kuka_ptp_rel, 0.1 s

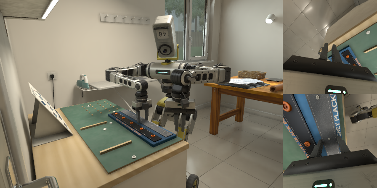R joints 90 11 -98 96 -91 82 14, 390 20 838, 0 0 -100, -95 33 0, 47. L joints 97 43 -93 63 94 -94 -139, 555 335 931, 0 0 -100, 37 -93 0, 14. Torso joints 336. Base. Camera 1158 608 1245, -77 -59 -25, -60 80 -4

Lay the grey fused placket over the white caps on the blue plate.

R: GRIP(57.0)
